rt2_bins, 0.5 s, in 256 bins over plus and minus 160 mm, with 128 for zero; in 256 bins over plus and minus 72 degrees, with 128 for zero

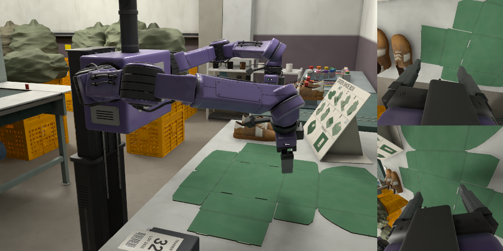R 607 -123 155, 0 56 -83, 24 -80 -55, 94. L 500 280 200, 0 0 -100, 0 -100 0, 94. Base. Camera 700 -1085 508, -36 89 -28, 93 37 -1

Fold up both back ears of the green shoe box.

0 140 58 102 85 129 112 0 128 128 128 128 128 128 0 128 128 128
